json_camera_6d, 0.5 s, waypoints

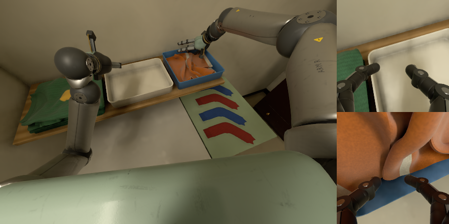R 158 -396 771, -34 0 94, -94 -7 -33, 36, tips 0 -27 145, 23 102 129, 0 26 147, -23 102 129. L -260 -211 510, -10 -38 92, 99 6 14, 40, tips 0 29 145, 23 -103 129, 0 -28 146, -23 -103 129. Base. Head -6 59. Camera 1653, 0 -52 -86
{"right": {"position": [0.158, -0.396, 0.771], "rotation": [-0.068, 0.998, -0.021, -0.940, -0.071, -0.335], "gripper": 0.036, "thumb": [0.000, -0.027, 0.145], "index": [0.023, 0.102, 0.129], "middle": [0.000, 0.026, 0.147], "ring": [-0.023, 0.102, 0.129]}, "left": {"position": [-0.260, -0.211, 0.510], "rotation": [0.110, -0.921, -0.373, 0.988, 0.062, 0.138], "gripper": 0.040, "thumb": [0.000, 0.029, 0.145], "index": [0.023, -0.103, 0.129], "middle": [0.000, -0.028, 0.146], "ring": [-0.023, -0.103, 0.129]}, "base": [0.000, 0.000, 0.000], "head": [-0.110, 1.026]}

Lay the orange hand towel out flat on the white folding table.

{"right": {"position": [0.157, -0.389, 0.781], "rotation": [-0.067, 0.998, -0.021, -0.940, -0.070, -0.335], "gripper": 0.036, "thumb": [0.000, -0.028, 0.145], "index": [0.023, 0.103, 0.128], "middle": [0.000, 0.026, 0.147], "ring": [-0.023, 0.103, 0.129]}, "left": {"position": [-0.260, -0.211, 0.510], "rotation": [0.110, -0.921, -0.373, 0.988, 0.062, 0.139], "gripper": 0.040, "thumb": [0.000, 0.029, 0.145], "index": [0.023, -0.103, 0.130], "middle": [0.000, -0.028, 0.147], "ring": [-0.023, -0.102, 0.129]}, "base": [0.000, 0.000, 0.000], "head": [-0.110, 1.026]}
